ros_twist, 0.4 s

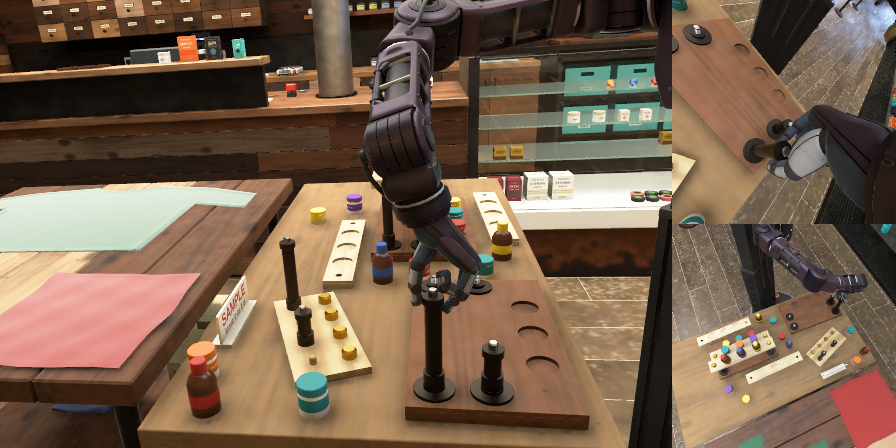R 506 -108 153, 26 -17 -95, -80 52 -32, 15, tips 13 20 105, 13 58 106, 5 36 62, -9 34 55, -18 33 50. Base. Camera 916 335 477, -50 -80 -34, -83 55 -7

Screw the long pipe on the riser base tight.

twist: {linear: {x: -0.001, y: 0.002, z: -0.002}, angular: {x: 0.01, y: 0.01, z: -0.96}}
gripper: {position: 0.000}
thumb: {thumb_x: 0.002, thumb_y: 0.024, thumb_z: -0.007}
index: {index_x: 0.003, index_y: -0.027, index_z: -0.009}
middle: {middle_x: 0.001, middle_y: -0.002, middle_z: -0.004}
ring: {ring_x: 0.000, ring_y: 0.000, ring_z: -0.004}
little: {little_x: 0.000, little_y: 0.000, little_z: 0.000}
cmd_vel: {linear: {x: 0.000, y: 0.000}, angular: {z: 0.000}}
